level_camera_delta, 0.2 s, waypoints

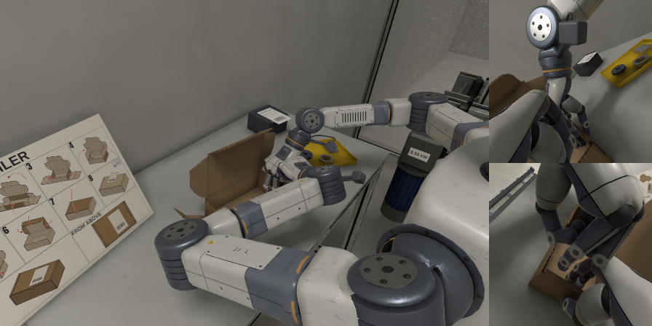R 146 635 775, 4 100 3, -78 5 -63, 6, tips 15 39 121, 24 59 124, 5 61 124, -10 43 56, -22 42 51. L 170 576 733, -11 92 39, 26 40 -88, 0, tips 21 -44 80, 18 -46 124, 6 -43 74, -10 -40 66, -22 -38 60. Base. Camera 675, 4 57 82, 100 -7 0

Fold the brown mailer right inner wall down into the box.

R500508501500500499494t504529485i497484493m500482491r500500500l500500500 L500514504500500500500t500499500i499497501m500500500r500500500l500500500
